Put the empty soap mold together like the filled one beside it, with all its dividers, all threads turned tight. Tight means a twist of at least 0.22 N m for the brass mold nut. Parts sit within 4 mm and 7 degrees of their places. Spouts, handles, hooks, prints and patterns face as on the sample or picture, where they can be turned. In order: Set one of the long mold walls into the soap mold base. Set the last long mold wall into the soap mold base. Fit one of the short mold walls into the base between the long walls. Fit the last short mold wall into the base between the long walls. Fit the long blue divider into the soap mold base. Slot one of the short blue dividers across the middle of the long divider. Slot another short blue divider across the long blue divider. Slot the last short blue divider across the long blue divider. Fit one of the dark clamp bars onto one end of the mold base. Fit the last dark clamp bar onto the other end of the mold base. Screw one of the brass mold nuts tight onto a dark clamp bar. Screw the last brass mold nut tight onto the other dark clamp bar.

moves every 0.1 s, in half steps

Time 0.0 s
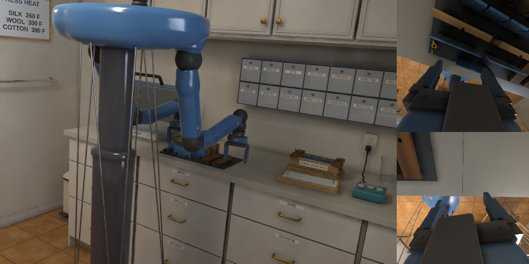C512 R558629698500600500594500465094e501595648 L479629762500600500594500465094e422583708

hold
R500494500 L500494500
R500482500e500482500 L500482500e500482500
R500470500e499468499 L500470500e500468500
R499472499e499468499 L500470500e500468500
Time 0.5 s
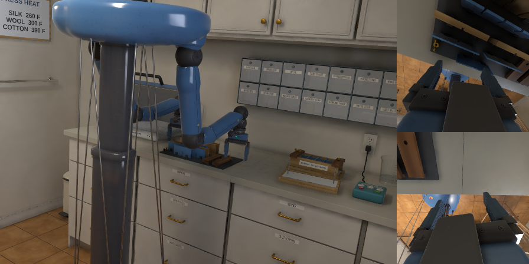C512 R558624699500600500594500465094e501591648 L479624762500600500594500465094e422580708

R499484499e499482499 L499484499e500484500
hold
R500500500
hold
hold
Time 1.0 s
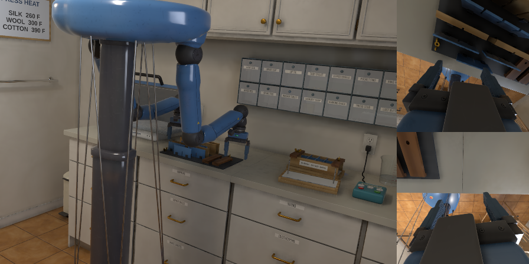C512 R558623698500600500594500465094e501589648 L479623762500600500594500465094e422577708

R497488506504496496460 L484498496
R493478513507492493460 L464498491500498500500
R482476525507486493460 L439500484500496500500
R472478539507478493500 L419500479500494500500
R462480552505474494460 L406500478500492500500
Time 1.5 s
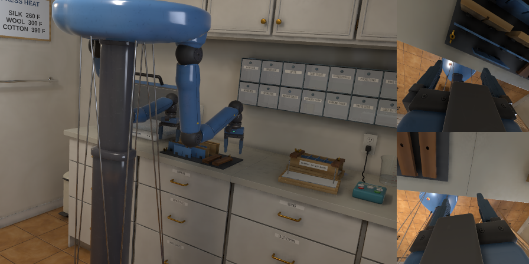C512 R553618705506600506598496478058e499589648 L464623759500600500595500469094e414583702

R455480565505470494460 L400500478500492500500
R451484572503466497500 L397502475501492499500
R449490572501464499500 L399502477503492500500
R447492571500464500500 L397500475503492500500
R447492571500466500500 L397500475503492500500
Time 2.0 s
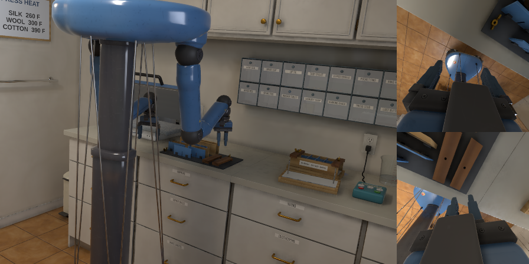C512 R539615725506599509599493511026e500588655 L436623752502600502597499476094e397589688

R447494574500466500500 L397500475501492501500
R446496573499466501500 L397502478501492501500
R446496573497464500500 L397502478499492501500
R447496571497464500500 L397502475499494501500
R447496571496466502500 L397504475500494503500
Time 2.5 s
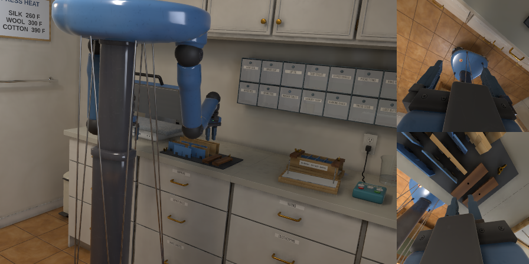C512 R526614743503600508591494540026e500584668 L410623746502600503598499482094e388590672

R449498570493466502500 L396504477499492504500
R448498567492466503500 L400504478497492503500
R451498564492468503500 L407506479497492503500
R458498557493472502500 L422508481497494503500
R468500546497478500500 L437508485497496500500
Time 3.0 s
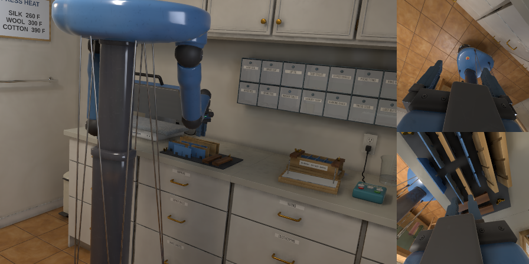C512 R511613763500600500573500568026e498576686 L383625739501600501599499490094e390589663

R478500532500486500500 L457508490
R485498519500492500500 L474508495499498501500
R492498509 L489506498
R499500501
hold
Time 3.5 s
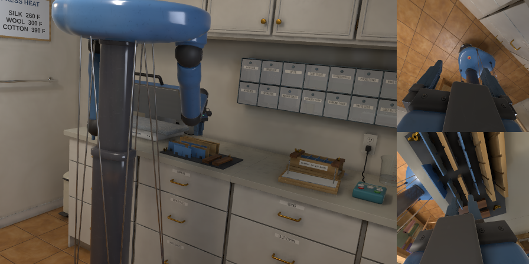C512 R508613767500600500570500572026e497574690 L378626738501600500600499491094e391589662

hold
B500499501
B503492507
B508479517
B513465529
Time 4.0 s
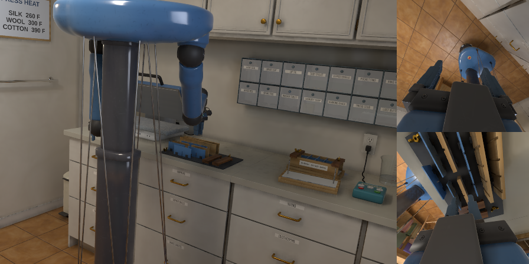C512 R508613768501600500568499574026e500574691 L378626737501600500600499493094e395589662

B516454537
R514504500500498503500 B519448542
B519449542
R501500502500500500500 B517455538
L493502501500500500500 B513465530
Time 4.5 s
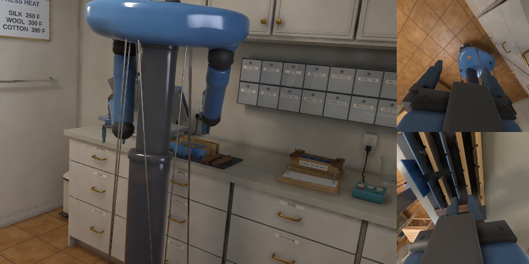C512 R520614781499600500554500584026e520574702 L396626728500600500600500509094e420589656

B508479519
B503493508
hold
hold
hold
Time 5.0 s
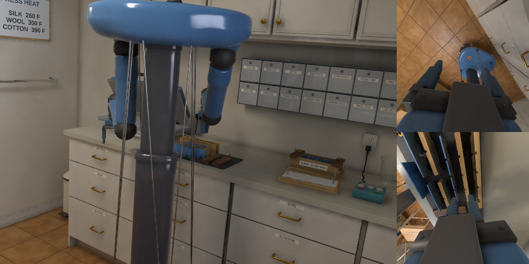C512 R517613782500600500552500585026e523574705 L395626727500600500599500512094e425589656

hold
hold
hold
hold
hold
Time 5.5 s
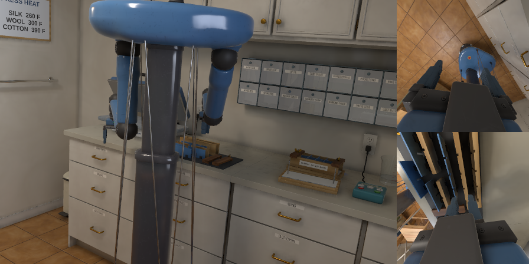C512 R519614783500600500553500585026e523574705 L397626727500600500599500512094e425589656

hold
R490500507
R483502517
R474504526
R467510530
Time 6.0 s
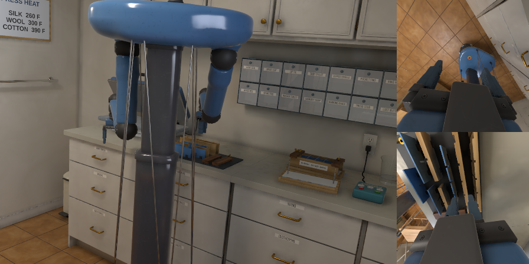C512 R514614787500600500552500585026e522572708 L397626727500600500599500512094e425589656

R467520530
R471530525
R481528515
R493520505
R500510500
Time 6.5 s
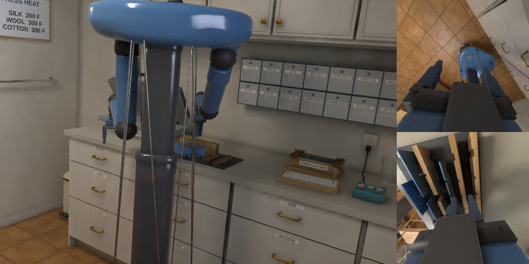C512 R508621791500600500553500585026e519568712 L396626727500600500599500512094e425589656

hold
hold
hold
R501518502
R503536500500502500500
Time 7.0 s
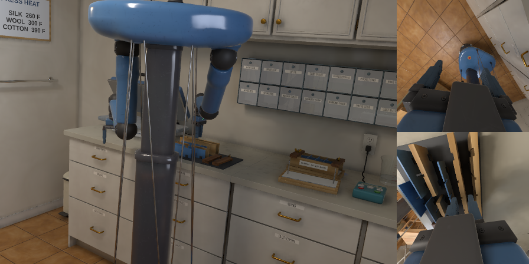C512 R509624791500600500553500585026e519568712 L396626727500600500599500512094e425589656

R503540500
R502536499
R500528500
R500524500
R500516500
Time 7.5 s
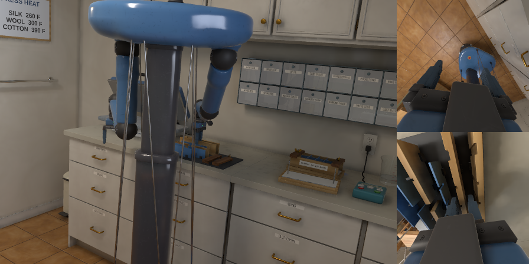C512 R509632792500600500553500585026e519568713 L396626727500600500599500512094e425589656

R500510500
R500506500
hold
hold
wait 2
R499498498500500500474
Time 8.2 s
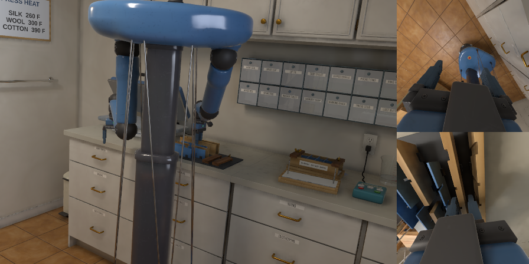C512 R509634792500600500553500585026e519567713 L396626727500600500599500512094e425589656

hold
R500500500
hold
hold
hold
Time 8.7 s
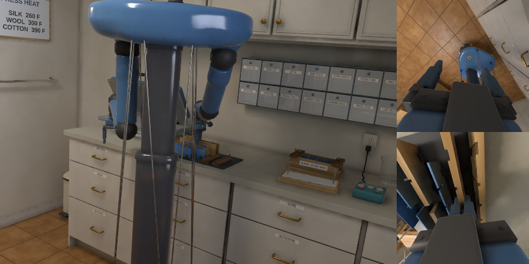C512 R509634792500600500553500585012e519567713 L396626727500600500599500512094e425589656

R500496500
R500486500
R502474499
R511466492
R526462484500498500500
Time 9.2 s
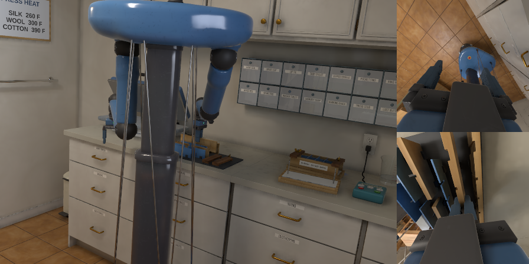C512 R510629791500600500553500585012e519569711 L396626727500600500599500512094e425589656

R550464470
R571470455
R583480447500498500500
R589488445
R590496444499498498500
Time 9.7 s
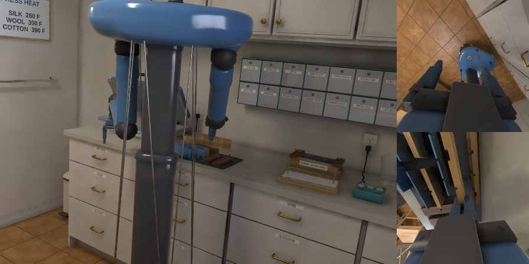C512 R532622778500600501552499586012e528577700 L397626727500600500599500512094e425589656

R590498444
R590498444499498498500
R590500444
R590500444498498501500
R592500446
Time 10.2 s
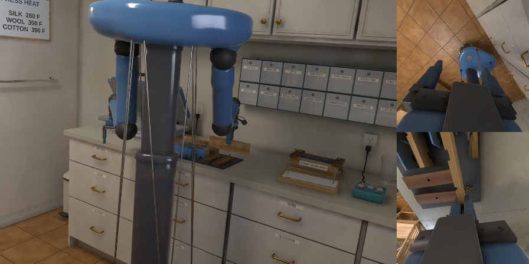C512 R557621762499600500550500587012e536583688 L396626727500600500599500512094e425589656

R592500446499498498500
R590500444
R590498444500498500500
R589498445500498500500
R589498445
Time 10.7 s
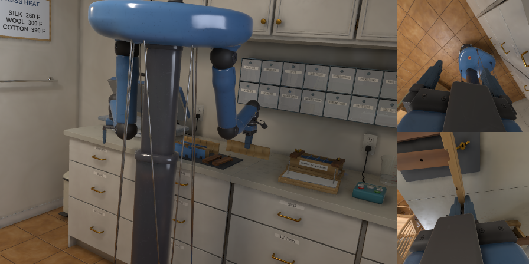C512 R582622747499600500548500588012e542584681 L396626727500600500599500512094e425589656

R590500444499498498500
R590500444
R592498446500498497500
R592498446
R589498445500498500500
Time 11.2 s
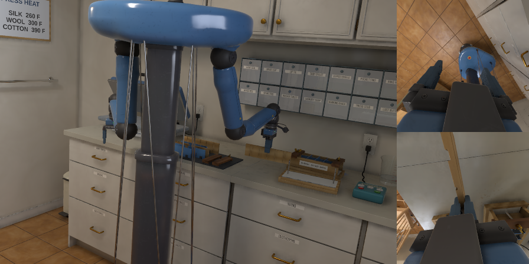C512 R607622732500600500547500588012e551584677 L396626727500600500599500512094e425589656

R589498445
R590500444499498498500
R590500444499498498500
R592500446
R589500445500498500500
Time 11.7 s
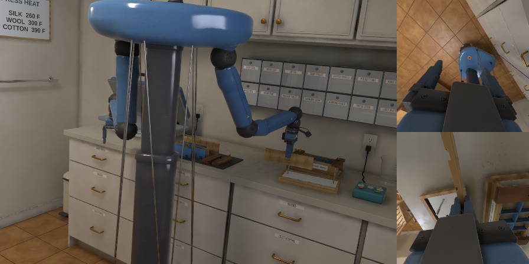C512 R632622716499600500545500589012e564579676 L397626727500600500599500512094e425589656

R589500445
R587500447499498498500
R581500451
R566500459
R553500468
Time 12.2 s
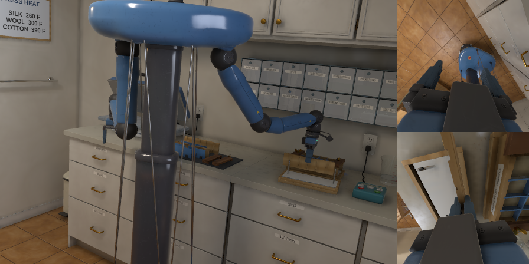C512 R654623703499600500544501590012e579571674 L397626727500600500599500512094e425589656

R538502478502498499500
R522502487
R508502494
hold
R500498500
hold
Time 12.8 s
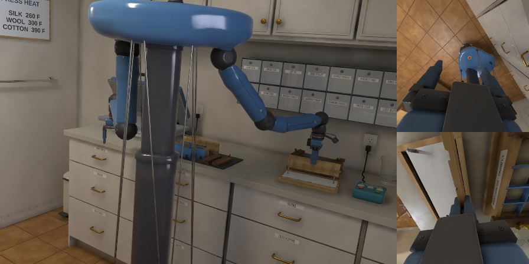C512 R658623700500600500543500590012e583568673 L396626727500600500599500512094e425589656

R500502500
R500516500
R502530499500502500500
R502528499
R500518500
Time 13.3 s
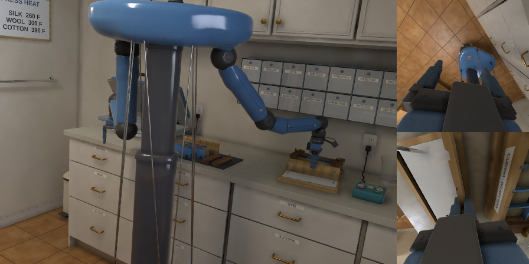C512 R658629700500600500544500590012e583568673 L397626727500600500599500512094e425589656

R500514500
R497512500
R500508500
R500506500
hold
hold
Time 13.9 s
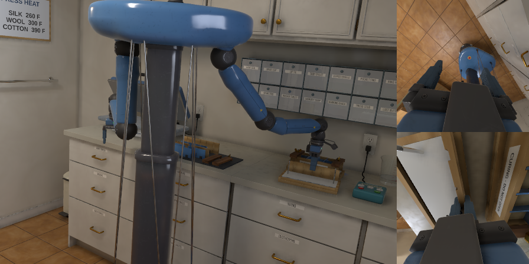C512 R658632700500600500544500590012e583568673 L396626727500600500599500512094e425589656

R499500498500500500514
hold
hold
R500500500
R500498500
R498486501
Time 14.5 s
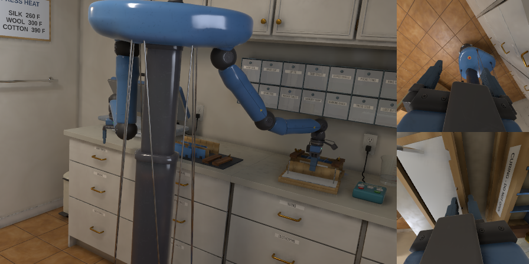C512 R658632700500600500544500590026e583568673 L396626727500600500599500512094e425589656

R493474505
R484462511
R469454522
R448456537500502500500
R428464550
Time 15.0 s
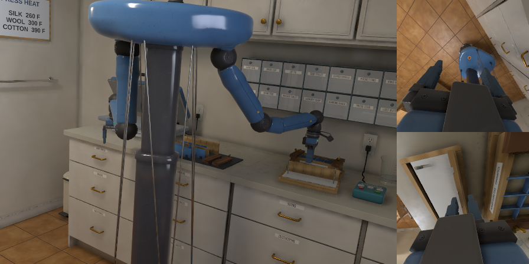C512 R651621705501600500544499590026e578572674 L397626727500600500599500512094e425589656

R415476557
R412486559500502500500
R412494559
R413498561500502503500
R413500561
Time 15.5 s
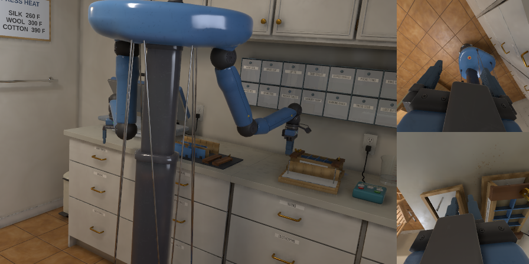C512 R630618720501600500546499589026e563579678 L396626727500600500599500512094e425589656

R413500561501502502500
R413500561
R412500559500502500500
R412500559
R414502558501502502500
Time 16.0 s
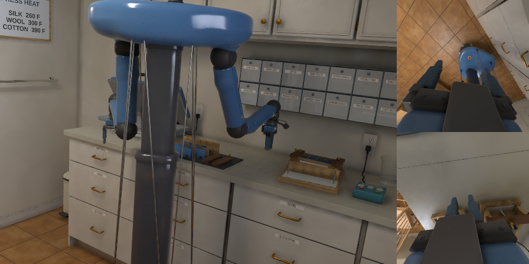C512 R606618737501600500547500588026e552582681 L396626727500600500599500512094e425589656

R415500559
R415500559
R413500561498502501500
R413500561
R413498561501502502500
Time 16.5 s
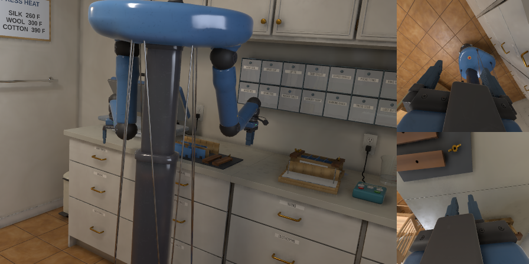C512 R579618755501600499549500587026e544582687 L397626727500600500599500512094e425589656

R413498561
R414500558501502502500
R414502558
R413502561500502500500
R413502561
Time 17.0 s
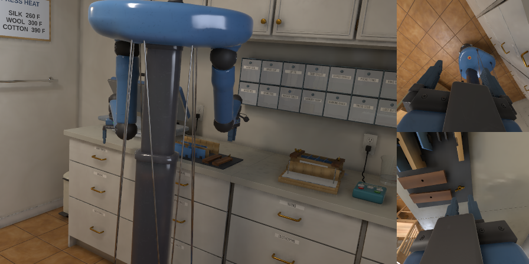C512 R555618772500600500550500586026e537578696 L396626727500600500599500512094e425589656

R412502559
R415502559501502502500
R415504559
R414506558501502502500
R417508556
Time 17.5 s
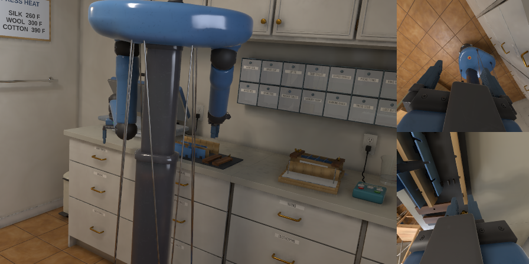C512 R531620788500600499552501586026e528571709 L396626727500600500599500512094e425589656

R423510554502502499500
R436514545
R451516534
R469516522501500502500
R485514510
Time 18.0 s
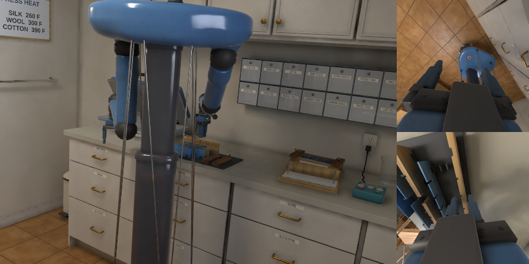C512 R515624799501600500553500585026e521561720 L396626727500600500599500512094e425589656

R495508503
hold
hold
hold
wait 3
R503498500
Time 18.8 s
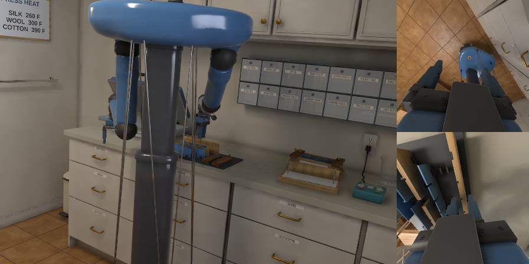C512 R514625800500600500553500585026e521560720 L396626727500600500599500512094e425589656

hold
hold
hold
R499514498
R499526498
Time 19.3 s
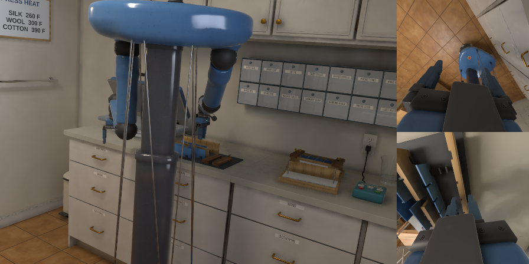C512 R514627800500600500553500585026e521560721 L396626727500600500599500512094e425589656

R500532500
R500530500
R500524500
R500518500
hold
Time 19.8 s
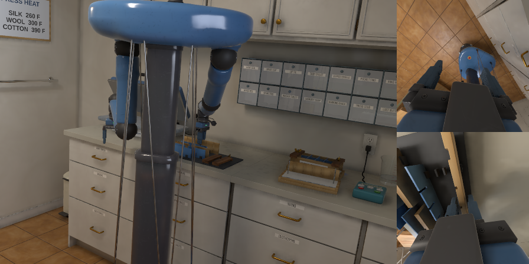C512 R514634800500600500553500585026e521558722 L396626727500600500599500512094e425589656

hold
hold
hold
R500500500500500500474
hold
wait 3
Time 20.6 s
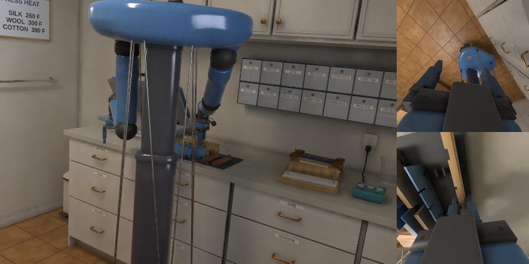C512 R514634800500600500553500585013e521558722 L396626727500600500599500512094e425589656

hold
hold
hold
R499492498
R499480498
R500466500
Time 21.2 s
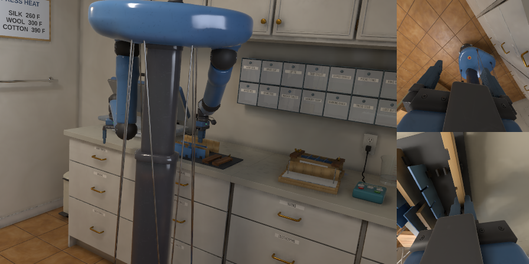C512 R514631800500600500553500585012e521559721 L396626727500600500599500512094e425589656

R502454499
R508440497500508500500
R518424495500518500500
R535422490500528500500
R552432483498534501500
